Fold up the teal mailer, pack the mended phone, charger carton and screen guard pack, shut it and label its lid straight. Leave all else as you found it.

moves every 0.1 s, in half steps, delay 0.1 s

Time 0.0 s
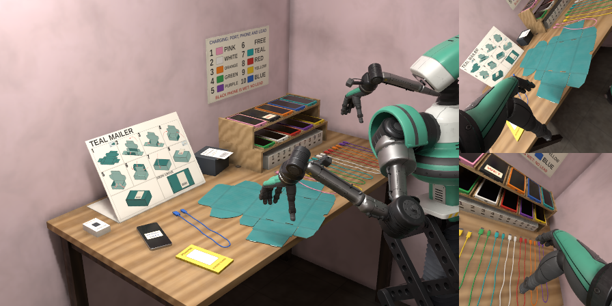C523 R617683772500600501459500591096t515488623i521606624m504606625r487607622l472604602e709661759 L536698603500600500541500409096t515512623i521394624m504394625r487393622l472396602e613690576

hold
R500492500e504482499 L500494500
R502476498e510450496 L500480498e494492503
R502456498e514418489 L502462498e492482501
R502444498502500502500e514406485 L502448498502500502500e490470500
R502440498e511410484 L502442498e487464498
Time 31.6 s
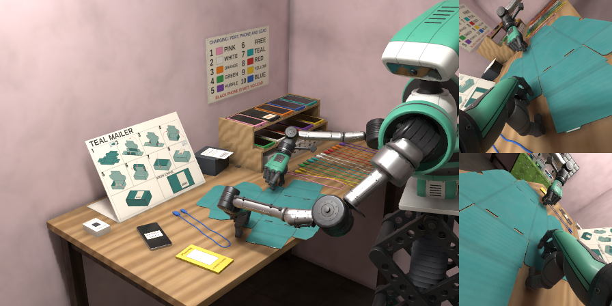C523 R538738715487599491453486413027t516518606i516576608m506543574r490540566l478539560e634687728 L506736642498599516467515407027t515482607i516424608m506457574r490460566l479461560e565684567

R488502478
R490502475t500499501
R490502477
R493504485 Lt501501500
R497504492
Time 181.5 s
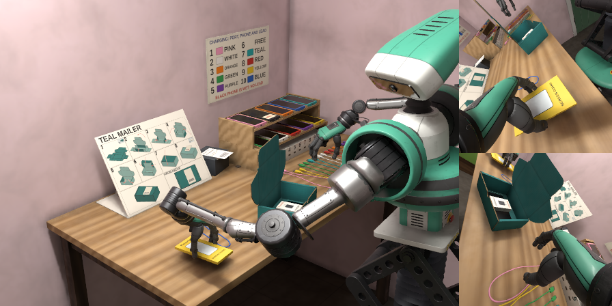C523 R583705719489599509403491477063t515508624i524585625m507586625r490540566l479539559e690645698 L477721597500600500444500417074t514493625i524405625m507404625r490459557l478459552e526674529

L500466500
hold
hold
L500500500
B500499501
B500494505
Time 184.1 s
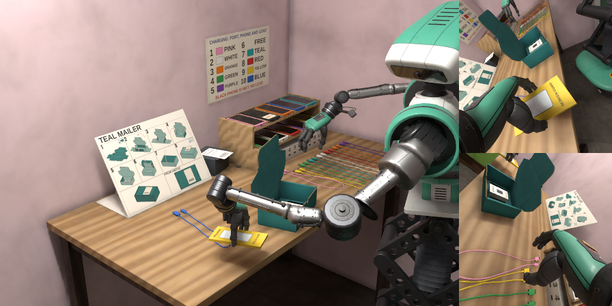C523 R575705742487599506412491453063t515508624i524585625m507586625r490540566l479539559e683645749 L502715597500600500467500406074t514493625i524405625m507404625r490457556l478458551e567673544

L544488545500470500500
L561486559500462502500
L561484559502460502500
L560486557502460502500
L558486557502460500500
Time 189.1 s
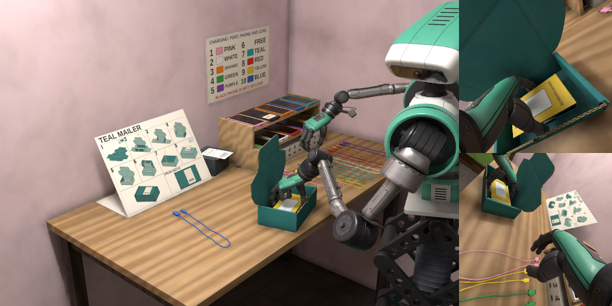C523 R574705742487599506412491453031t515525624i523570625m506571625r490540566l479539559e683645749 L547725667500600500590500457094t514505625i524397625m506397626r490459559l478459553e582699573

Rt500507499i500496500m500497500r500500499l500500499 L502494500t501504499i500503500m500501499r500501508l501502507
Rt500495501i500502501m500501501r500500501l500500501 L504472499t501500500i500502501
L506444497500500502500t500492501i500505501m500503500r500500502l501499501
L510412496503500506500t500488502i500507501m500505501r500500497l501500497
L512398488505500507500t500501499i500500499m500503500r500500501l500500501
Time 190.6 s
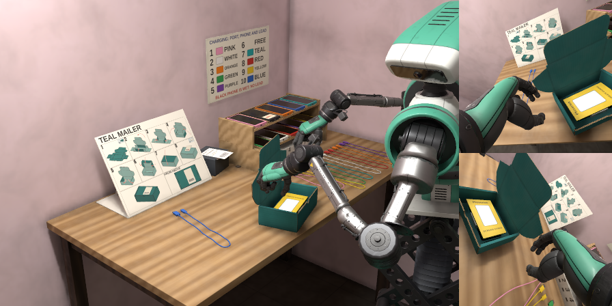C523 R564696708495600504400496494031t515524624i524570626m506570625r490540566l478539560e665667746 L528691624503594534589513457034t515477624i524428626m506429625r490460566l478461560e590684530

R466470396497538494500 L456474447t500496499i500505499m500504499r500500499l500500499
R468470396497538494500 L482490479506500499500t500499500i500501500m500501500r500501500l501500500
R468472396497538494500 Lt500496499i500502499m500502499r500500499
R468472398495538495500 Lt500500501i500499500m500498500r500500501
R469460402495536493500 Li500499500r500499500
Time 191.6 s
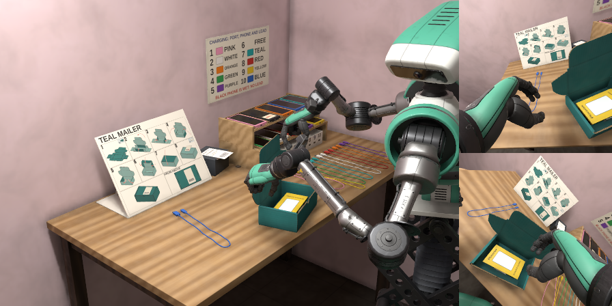C523 R548670670506600498410507543031t515524624i524570626m506570625r490540566l478539560e610660723 L522688617504592540589514457031t515476625i524431625m506430625r490459566l479461560e591682527

R416462543497500496500e487408520
R409492546e493448507
R429524535e498486500
R459542521
R483552509
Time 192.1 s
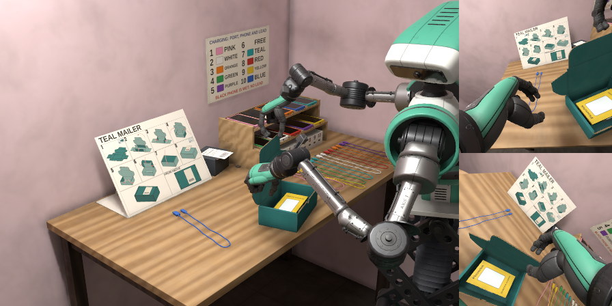C523 R530669679509600497410509543031t515524624i524570626m506570625r490540566l478539560e608648724 L522688617504592540589514457031t515476625i524431625m506430625r490460566l479461560e591682527

R496550503
R502534500
hold
hold
Rt500503500i500496499m500498500
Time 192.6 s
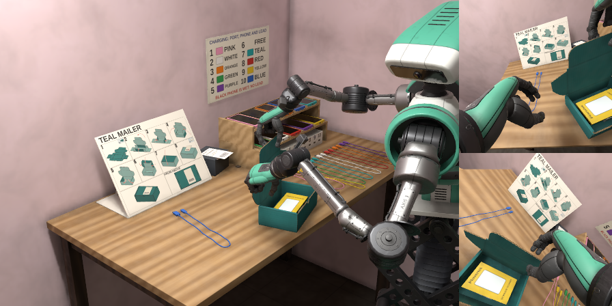C523 R530676680508600497410509543031t515524624i524570626m506570625r490540566l478539560e609652725 L522688617504592540589514457031t515476625i524431625m506430625r490460566l479461560e591682527

Rt500505500i500494499m500495500
Ri500494500
Rt500504500m500495500
Rt500504500i500496500m500495500
Ri500495500m500495500
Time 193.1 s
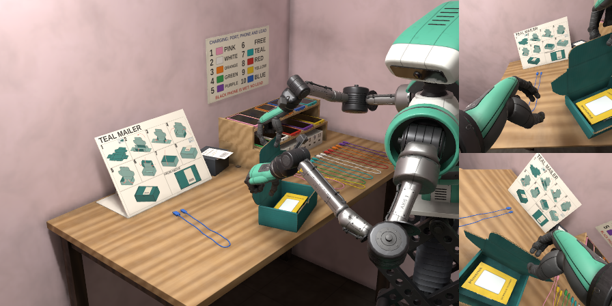C523 R530676680508600497410509543018t515530624i524562625m506563625r490540566l478539560e609652725 L522688617504592540589514457031t515476625i524431625m506430625r490460566l479461560e591682527

Rt500504500i500495500m500495500
Rt500504500i500495500m500495500
Rt500504500i500495500m500495500
Rt499504500i500495500m500495500
Rt499504500i500494500m500495500
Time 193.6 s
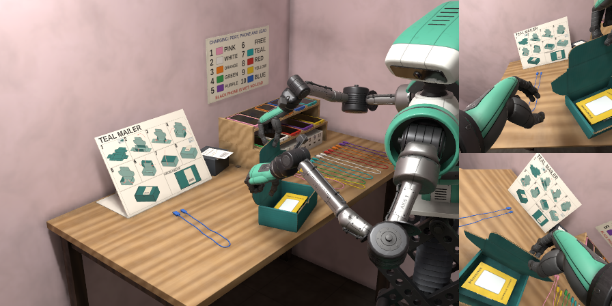C523 R530676680508600497410509543004t515536624i524554626m506555625r490540566l478539560e609652725 L522688617504592540589514457031t515476625i524431625m506430625r490460566l479461560e591682527

Rt500504500m500496500
Rt500501499i500498499m500499499
Rt501512496i498494497m499495497r500500499l501500499
Rt503524490i497489495m499490494r500500497l501500497
Rt504530485i496486493m499487492
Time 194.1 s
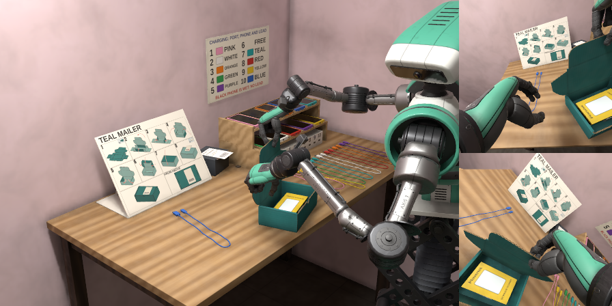C523 R530676680508600497410509543000t515538624i524551625m506552625r490540565l479539558e609652725 L522688617504592540589514457031t515476625i524431625m506430625r490460566l479461560e591682527

Rt504529486r500500497l501500497
R500498500i495485493r500500497l501500497
Rm502487493r500500497
Rr500500497l500500498
R500496502r500500497l500500498
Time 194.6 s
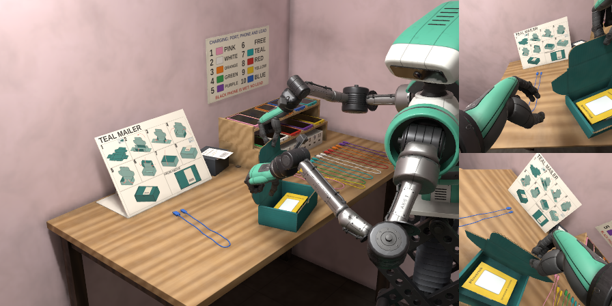C523 R530676680508600497410509543000t514539624i520551625m507551624r490540560l479539554e609652725 L522688617504592540589514457031t515476625i524431625m506430625r490460566l479461560e591682527

L502500502
hold
Rt503528486r500501499l500501499
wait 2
R511498494506500513500r499501499l500501499 L491502506506486497500
R523500490513500528500 L483508509513474496500
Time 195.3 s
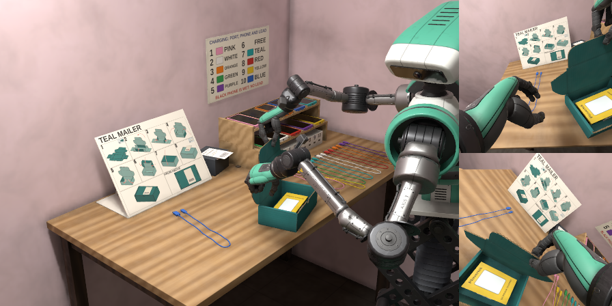C523 R530676680507600497410508543000t515539624i520551625m508551624r491540558l479540552e610652726 L522688618504592540590514458031t515476625i524431625m506430625r490460566l479461560e591683528

R530504487516500536500 L480510514518466497500
R530506487516500536500r500501499l500501499 L480510514518466497500
R528510487516500536500 L478510516518466497500
R526516487516500536500 L478512516518466497500
R525522490518500535500t503527487m497486492r500502499 L478512516518466497500
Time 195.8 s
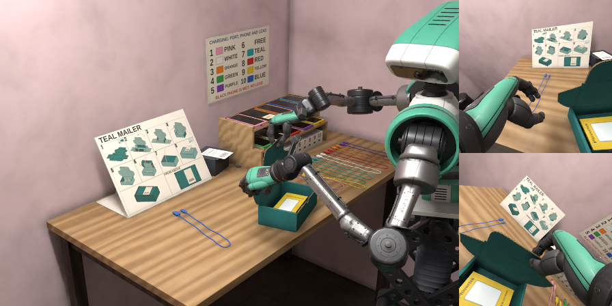C523 R535676677476596511413474542000t515540623i520552625m508552625r490542556l478542551e616657731 L516690622495584553598514487031t515476625i524431625m506430625r490460566l479461560e595691535

R523528490518500535500e518516509 L478510516518466497500
R519534493518502533500e515518506 L478512516518466497500
R517540493516502534500e513522502 L476512516518466497500
R513548496516502532500e512526500 L476514516518466497500
R510554498518500531500e510528496 L475514519518466497500
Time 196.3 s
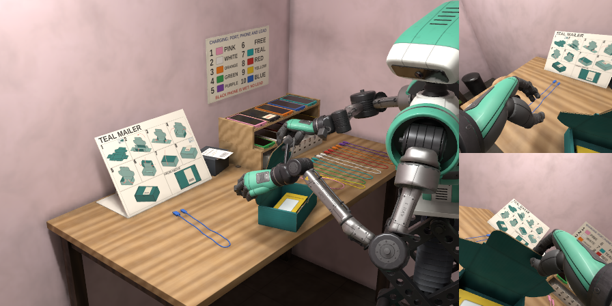C523 R540677675446580525428441535000t514542622i520553626m506554625r490543555l478542550e620660732 L511693625480575563598511518031t515476625i524430625m506430625r490460566l479461560e598700547

R504558501518500531500e507530493 L475512519517466495500
R500564502518502531500e505532491 L473514519517466495500
R497564505517502530500 L473514519518466497500
R495554505518502531500 L477512518516468497500
R497550505516502532500t505526487m499482491 L486508513510480498500
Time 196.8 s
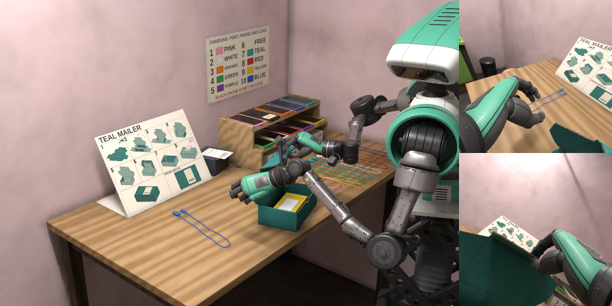C523 R541685674424555535450417524000t514541623i520555626m506556626r490543555l478542550e620666730 L504695630464566566588502547031t515476625i524430625m506430625r490460566l479461560e601706561

R497550505515502528500 L493502505504492499500
R495540505511502516500 L496502501
R495530507
hold
hold
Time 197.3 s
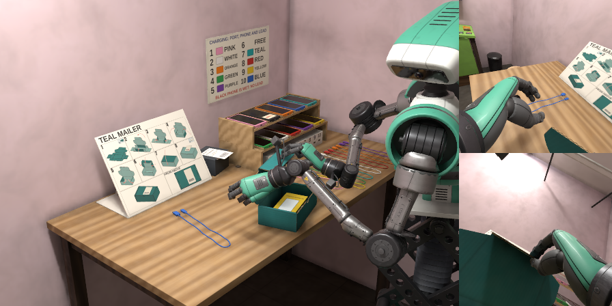C523 R541688674415534540470406515000t514541623i520556626m505557626r490543555l478542550e620670727 L503695630460564565585500552031t515476625i524430625m506430625r490460566l479461560e601707563

hold
hold
hold
L496502503
L494502503
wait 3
Rt502514495i501488496m500490496
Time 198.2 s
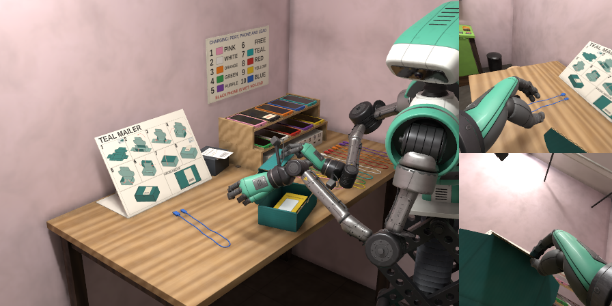C523 R541688674415534540470406515000t514541623i520556626m505557626r490543555l478542550e620670727 L503696631460564565585500552031t515476625i524430625m506430625r490460566l479461560e601707564

Rt500501500i500499500m500499500
Rt500499500i499501500m500501500
Rt500499499i499501499m500501499
Rt500499499i499500499m499500499
Rt500498500m499500499 L500500502
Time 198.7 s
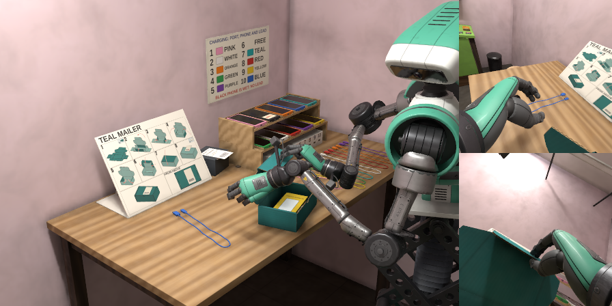C523 R541690674416536540467407516008t514539623i520561627m505562627r490543555l478542550e620670727 L503696631460564565585500552031t515476625i524430625m506430625r490460566l479461560e601707564

Rt500491501i500508500m500505499r500498504l500499503
Rt501485501i501509498m501511498
Ri502511497m501511498r500498507l501498506
R497506505i503508497m501508498r500500504l500499503
R497506505500500498500i503504498m501504499r500500504l501498503
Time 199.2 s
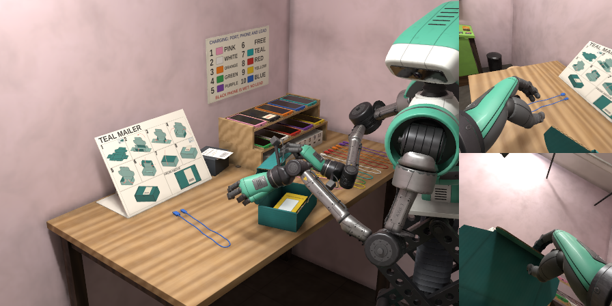C523 R541690674416537540467407516037t515524624i521575624m506576625r490541562l478540556e620670727 L503696631460564565585500552031t515476625i524430625m506430625r490460566l479461560e601707564

Ri503501499m501500499l501499503
R498504502i503498500m501498500r500500502
Ri503496500m501496500r500500502
Ri502495500m500495500l500500501
Ri500494500m500495500r500499501
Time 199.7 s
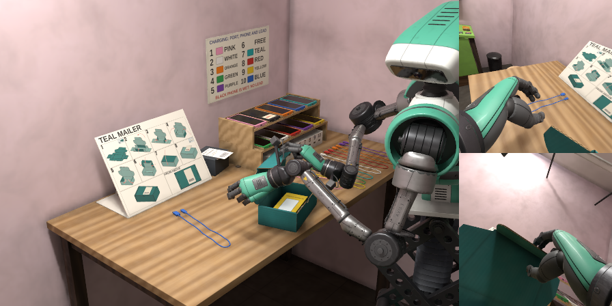C523 R541690675416537540467407516038t515523624i526575624m507576624r490541565l479539559e620670727 L503696631460564565585500552031t515476625i524430625m506430625r490460566l479461560e601707564

Ri499494501m499495500
Ri499495501m499495500
Ri499495501m499495501
Ri499496500
R510502496499502492500i498496500
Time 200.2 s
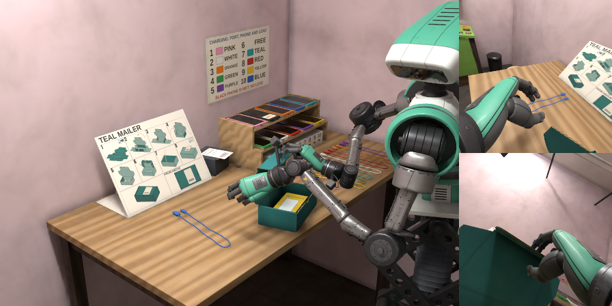C523 R541690674416537539467407516033t515523624i525571626m506571626r490540566l479539559e620670727 L503696631460564565585500552031t515476625i524430625m506430625r490460566l479461560e601707564

R532498484493500483500e521522503
R545488480489500473500t500501500e529526505
R540480483486500468500i499499500
R523468490484500464500
R508464497483500462500
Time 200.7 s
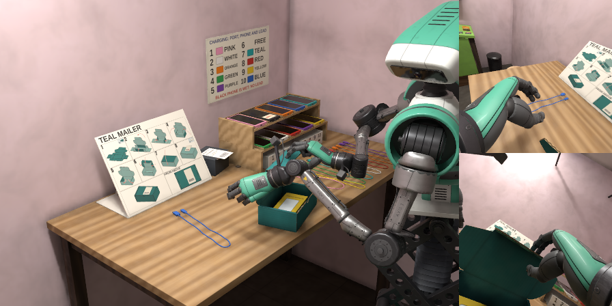C523 R549687671426558535448418525031t515524624i523570626m506570626r490540566l479539559e624673729 L503696631460564565585500552031t515476625i524430625m506430625r490460566l479461560e601706564

R500460500483500462500
R496458501484500464500i500500499m500500499
R496456501484500464500i501500500e482478499
R496456503484500464500m500501500e477478496
R497460509482498465500e486480500
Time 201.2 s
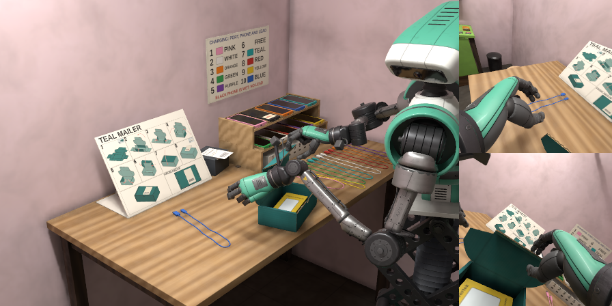C523 R549678671449582525426443536031t515524624i524570626m506570625r490540566l479539559e621669729 L503696631460564565585500552031t515476625i524430625m506430625r490460566l479461560e601706564

R499464520478496467500
R505470542471494473500
R513480565466492481500
R518488582462490490500
R520494590461492497500
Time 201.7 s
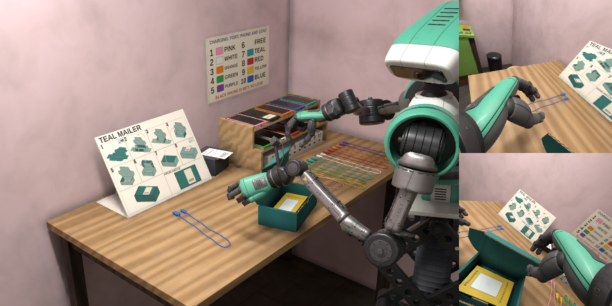C523 R552672682467594499414470542031t515524624i524569626m506570625r490540566l479539559e633667738 L503696631460564565585500552031t515476625i524430625m506430625r490460566l479461560e601707564

R520498590462498503500e632478558
R517504584462508504500
R513510573466518506500
R508516559470526505500
R504518548475532506500
